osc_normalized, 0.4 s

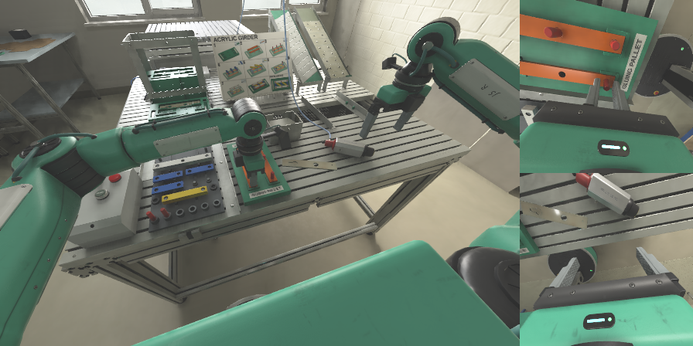R 449 -491 181, 0 -1 -100, 0 -100 1, 110. L 490 -112 51, -1 0 -100, -100 -1 1, 23. Camera 130 -26 478, 65 -20 -74, -30 -95 0

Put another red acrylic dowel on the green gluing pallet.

[0.000, 0.000, 0.000, 0.000, 0.000, 0.000, -1.00, 0.000, 0.013, 0.105, 0.002, 0.004, -0.001, 0.48]
